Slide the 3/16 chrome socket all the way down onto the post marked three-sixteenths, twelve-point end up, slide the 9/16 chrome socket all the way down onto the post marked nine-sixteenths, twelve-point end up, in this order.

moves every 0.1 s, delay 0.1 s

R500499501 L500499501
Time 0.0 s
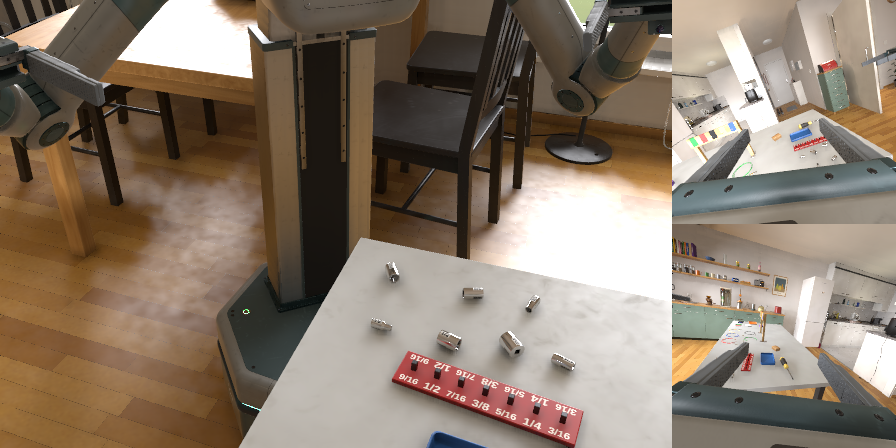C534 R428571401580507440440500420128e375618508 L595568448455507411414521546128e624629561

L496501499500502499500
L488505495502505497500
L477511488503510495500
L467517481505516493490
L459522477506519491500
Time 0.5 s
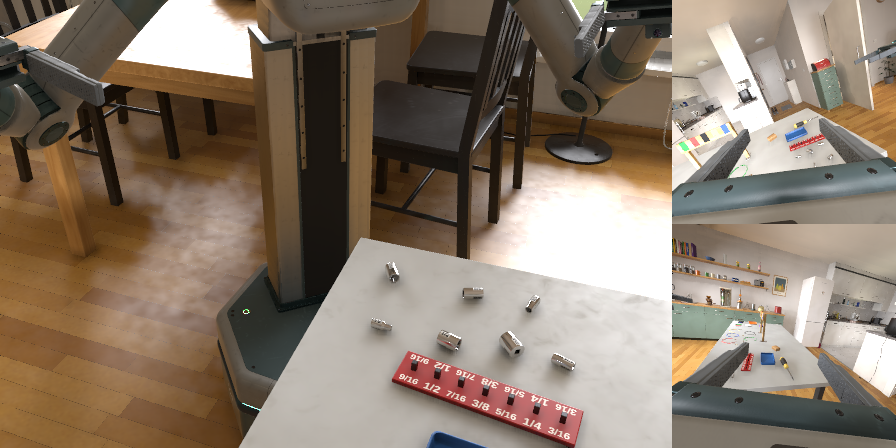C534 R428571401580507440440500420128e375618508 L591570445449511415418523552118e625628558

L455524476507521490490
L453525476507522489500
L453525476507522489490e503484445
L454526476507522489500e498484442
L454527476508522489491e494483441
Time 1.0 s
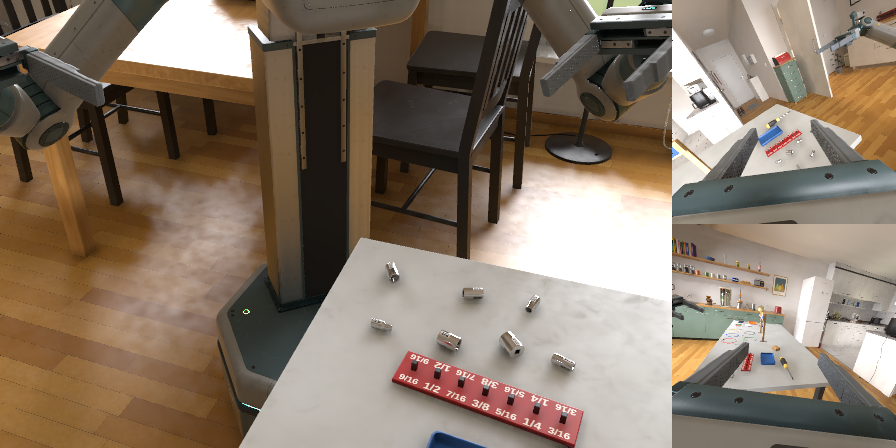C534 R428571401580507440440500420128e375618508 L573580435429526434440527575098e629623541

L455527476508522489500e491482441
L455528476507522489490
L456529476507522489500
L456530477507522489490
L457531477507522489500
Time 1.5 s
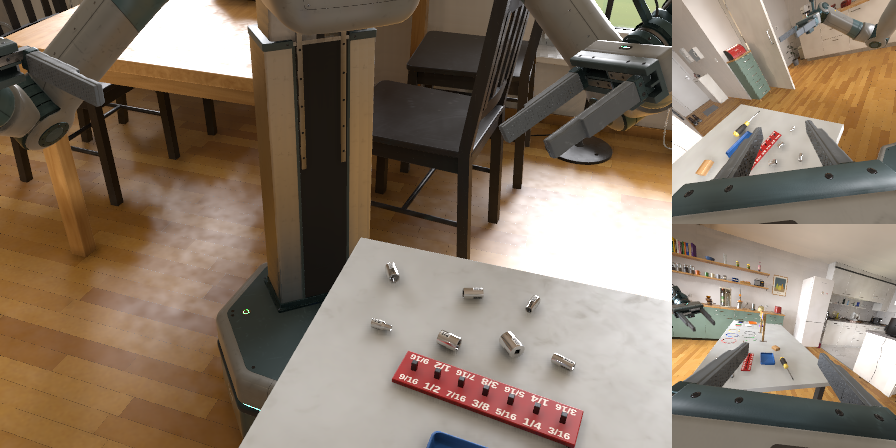C534 R428571401580507440440500420128e375618508 L555592424418543462470525592069e625616518

L457531477507522489490
L458532477507522489500
L459532477507522488491
L459533477507521488500e456469443
L460533477507521489490e451466443
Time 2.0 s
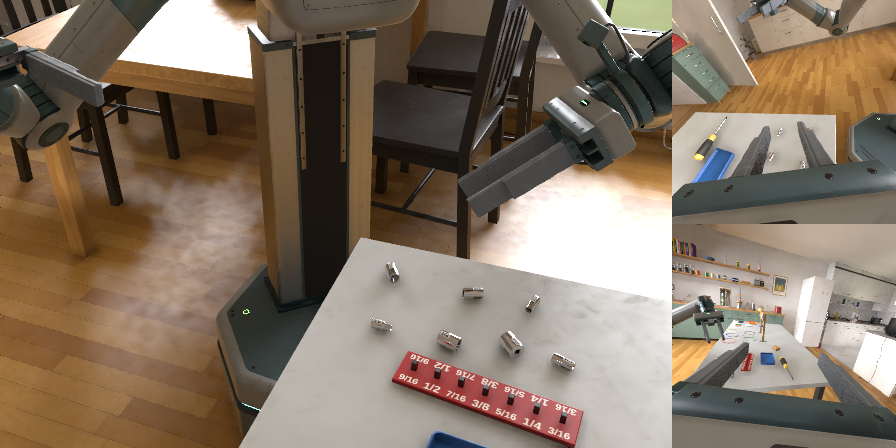C534 R428571401580507440440500420128e375618508 L537605414418557493503517599050e614606494

L460534477506521489500e445463445
L461535477506521489500e440457446
L464535479506519489490e437455451
L468534482505517490500
L474532486504514492500
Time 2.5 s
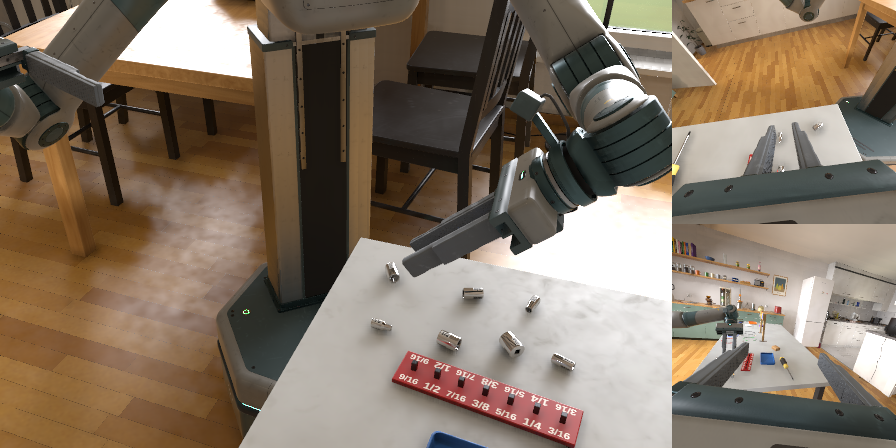C534 R428571401580507440440500420128e375618508 L521620404429567522534504594030e592591473

L483527492
L491522498
L496516501499501498500
L498512502
L499508502
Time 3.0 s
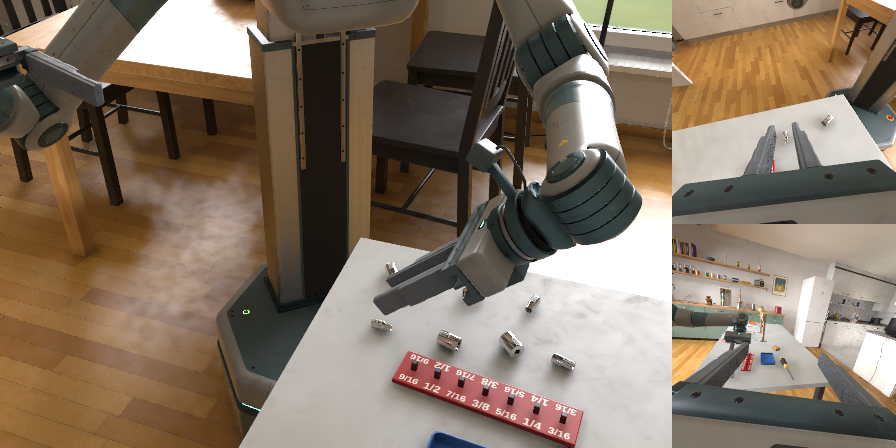C534 R428571401580507440440500420128e375618508 L515629401436570531543500590030e576581464

hold
L500502501
hold
hold
hold
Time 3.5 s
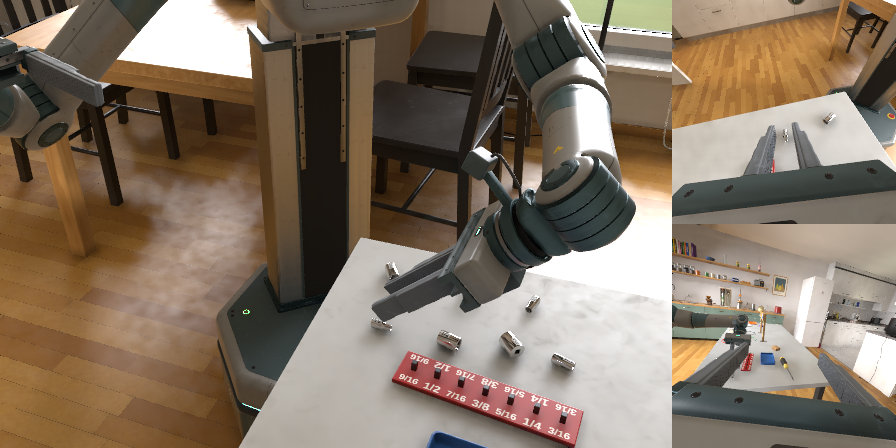C534 R428571401580507440440500420128e375618508 L515632401436570531543500590030e575582464

hold
hold
hold
L501498503
L501497504
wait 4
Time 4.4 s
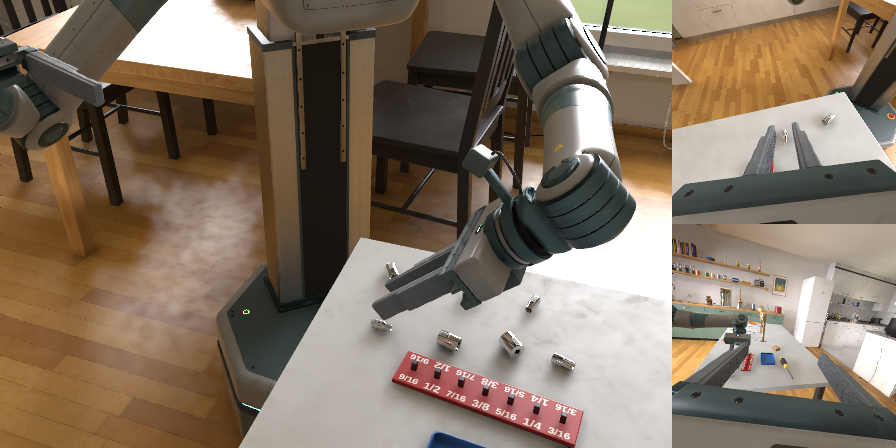C534 R428571401580507440440500420128e375618508 L515631402436571531543500590030e576583465

L498506502500500500494
L496513503
L495519503
L496520503
L497517503
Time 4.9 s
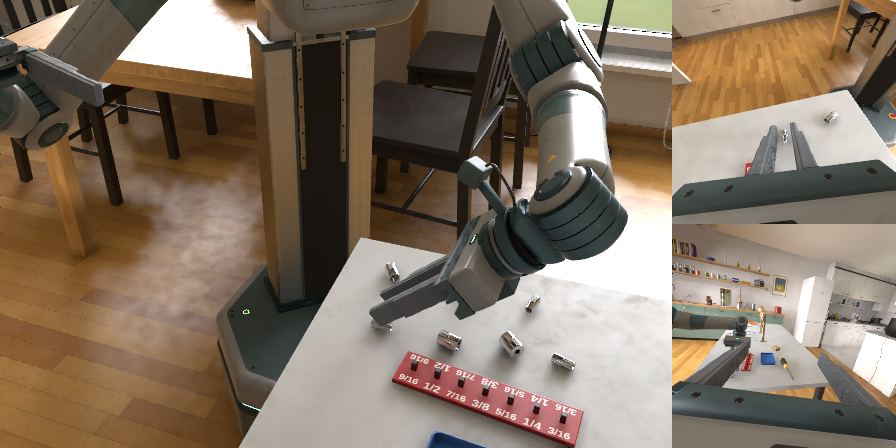C534 R428571401580507440440500420128e375618508 L514635402436570531543500590024e575583465

L498512503
L498507503
L499504503
hold
hold
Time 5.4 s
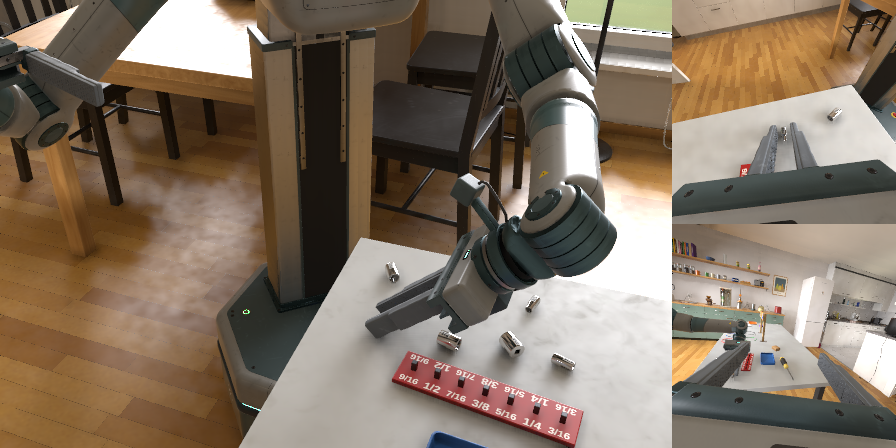C534 R428571401580507440440500420128e375618508 L513640403436570531543500590024e573585465

hold
L501499501500500500476
hold
hold
hold
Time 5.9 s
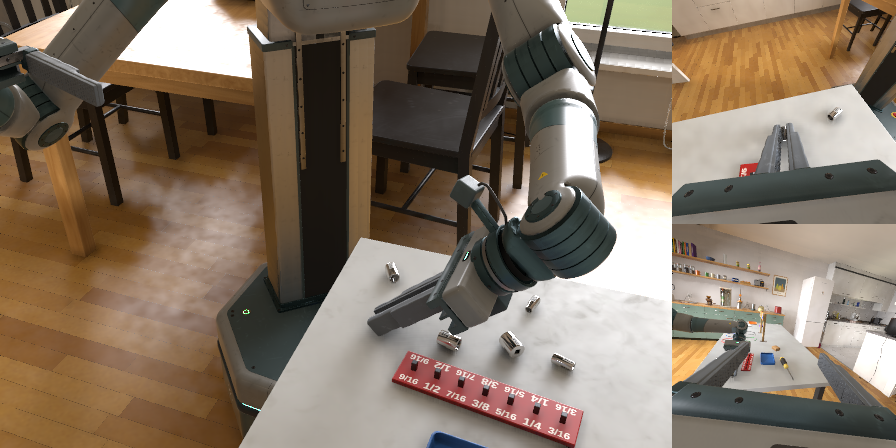C534 R428571401580507440440500420128e375618508 L513640402436570531543500590011e573585465

L500496502
L501491502
L501485502
L501478502
L500475502
L500476502
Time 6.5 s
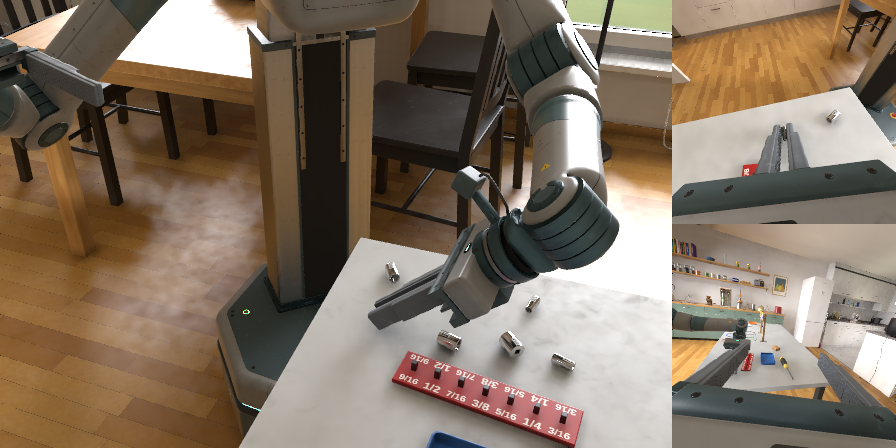C534 R428571401580507440440500420128e375618508 L513637403436571531543500590011e574584465

L501481502
hold
L501494502
hold
hold
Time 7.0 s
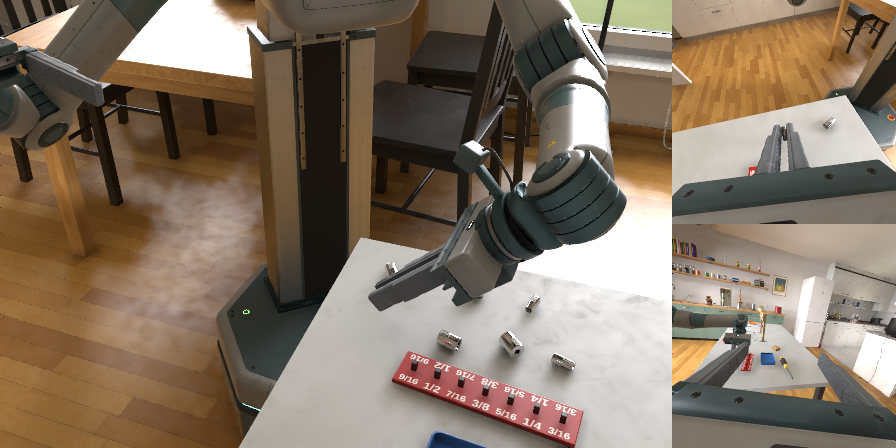C534 R428571401580507440440500420128e375618508 L513630403436571531543500590011e576583465

hold
L504495499497501497500
L508492495495502494500
L515491490491503489500
L520491487489503484500
L523493484487504482500
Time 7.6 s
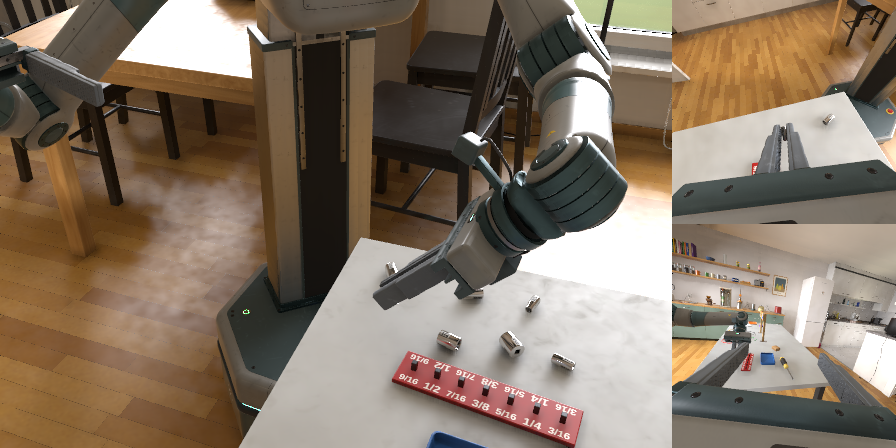C534 R428571401580507440440500420128e375618508 L515629401441575529545501589011e577581464

L524494483486504480500
L525496482485505480500e502485495
L526497481485504480500
L526498481485504480500
L527497481485504480500
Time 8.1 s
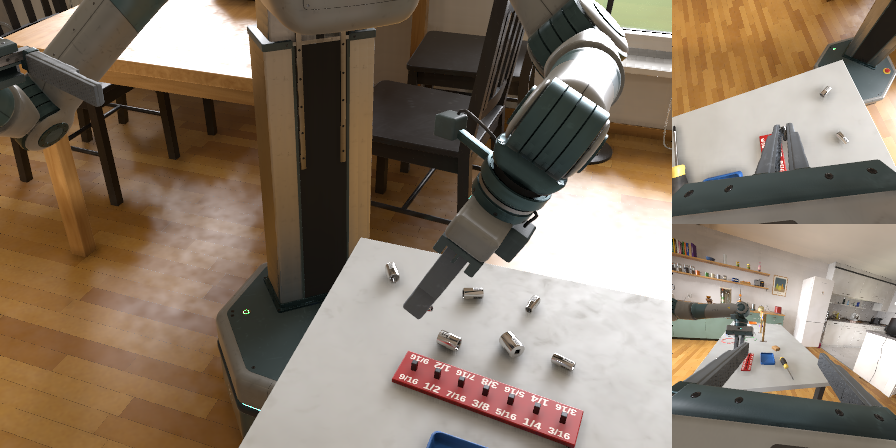C534 R428571401580507440440500420128e375618508 L524627394464592515551505586011e580575462

L526497481485505480500
L526498481485505480500
L526499481485505480500
L526499481485504480500
L526499481486504480500
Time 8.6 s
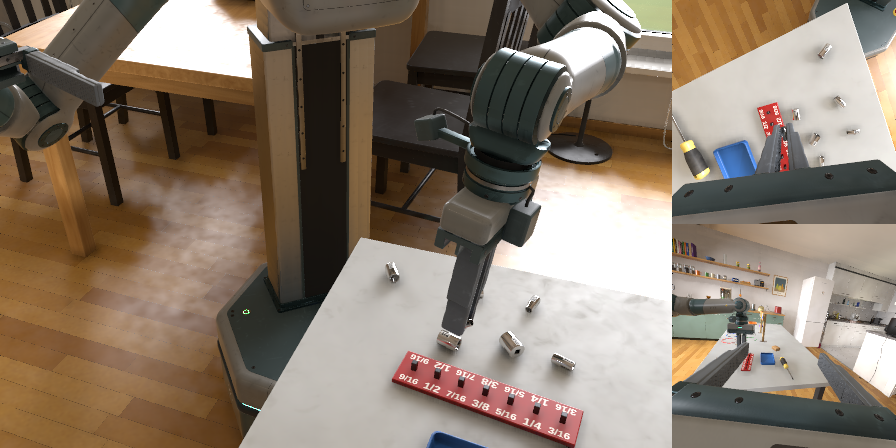C534 R428571401580507440440500420128e375618508 L535627386492600497558507581011e582570461

L526499481486504480500
L525499480485505480500
L525500480485505480500
L525501480485505480500e499502501
L525501481485504480500
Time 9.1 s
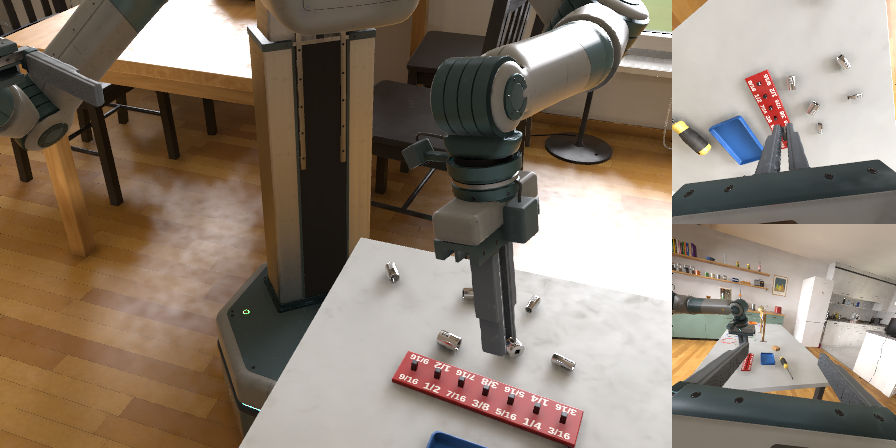C534 R428571401580507440440500420128e375618508 L545627377518596477565506576011e584568461

L525501481485504480500
L525502481485504480500
L524506481485505480500e498502500
L523510482486504481500e495500499
L516513487490503486500e494499499
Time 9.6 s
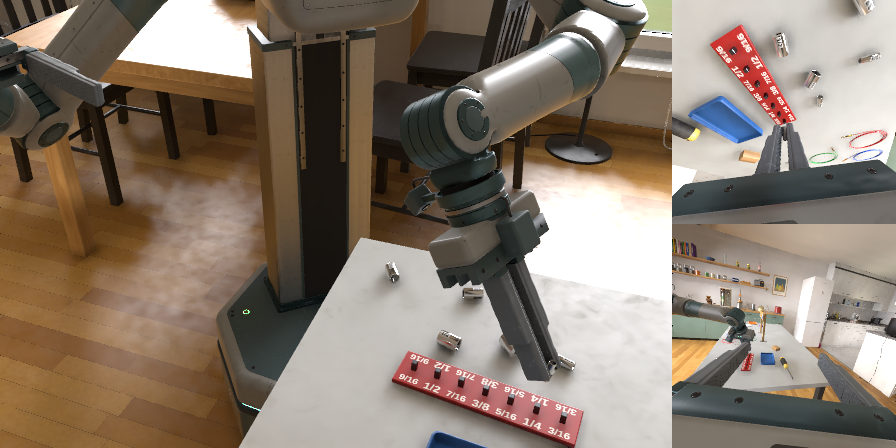C534 R428571401580507440440500420128e375618508 L555629369541581457570502571011e584569461

L509512493e493499499
L504511498e496498500
R501498502 L502509501e496497499
L501507502
hold
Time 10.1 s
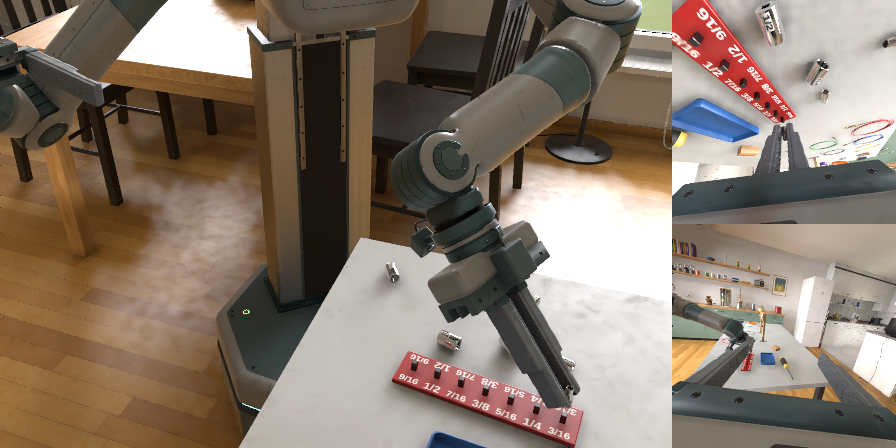C534 R428571401580507440440500420128e375618508 L559634365549571449572500569011e582568461

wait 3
L501499501
hold
hold
L500501500499500501500
L500502499498500501500
